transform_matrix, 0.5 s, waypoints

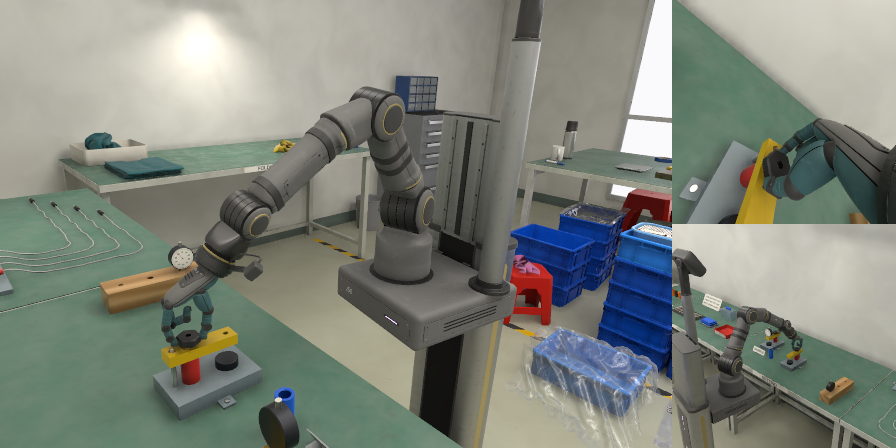R 583 93 908, -2 2 -100, 99 -14 -2, 19, tips 12 17 104, 14 60 106, 6 36 56. Base. Camera 744 762 1324, -52 -79 -32, -84 54 3
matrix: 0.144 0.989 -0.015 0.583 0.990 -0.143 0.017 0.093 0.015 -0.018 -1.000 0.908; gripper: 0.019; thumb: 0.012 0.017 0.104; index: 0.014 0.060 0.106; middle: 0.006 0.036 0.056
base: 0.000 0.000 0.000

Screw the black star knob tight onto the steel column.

matrix: 0.960 0.281 0.003 0.582 0.281 -0.960 0.003 0.091 0.003 -0.002 -1.000 0.909; gripper: 0.005; thumb: 0.014 0.031 0.101; index: 0.015 0.043 0.101; middle: 0.006 0.037 0.053
